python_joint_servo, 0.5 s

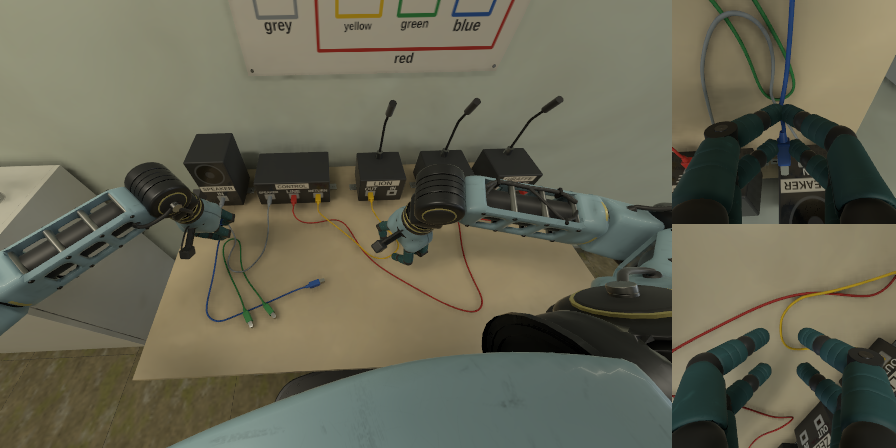R joints 31 72 -45 143 59 -90 47, 348 -234 100, 21 -1 -98, 94 28 20, 24, tips 19 -20 131, 19 20 131, -19 20 131, -19 -20 131. L joints 64 44 -74 104 -122 80 130, 522 154 81, 30 -6 -95, 30 95 4, 0, tips 18 3 131, 19 -7 131, -19 -11 130, -19 11 131. Torso joints 651. Base. Head -17 55. Camera 122 -22 580, 55 -17 -82, -29 -96 0
right.servo_j([0.540, 1.257, -0.790, 2.501, 1.032, -1.571, 0.822])
right.gripper.move(0.024)
right.move_thumb(0.019, -0.020, 0.131)
right.move_index(0.019, 0.020, 0.131)
right.move_middle(-0.019, 0.020, 0.131)
right.move_ring(-0.019, -0.020, 0.131)
left.servo_j([1.114, 0.771, -1.290, 1.821, -2.122, 1.393, 2.275])
left.gripper.move(0.000)
left.move_thumb(0.018, 0.003, 0.131)
left.move_index(0.019, -0.007, 0.131)
left.move_middle(-0.019, -0.011, 0.130)
left.move_ring(-0.019, 0.011, 0.131)
torso.move(0.651)
base.move(0.000, 0.000, 0.000)
head.move(-0.298, 0.961)

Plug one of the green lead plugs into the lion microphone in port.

left.servo_j([1.055, 0.895, -1.211, 1.782, -2.120, 1.373, 2.535])
left.move_thumb(0.018, -0.026, 0.110)
left.move_index(0.019, 0.035, 0.095)
left.move_middle(-0.019, 0.029, 0.099)
left.move_ring(-0.019, -0.030, 0.099)
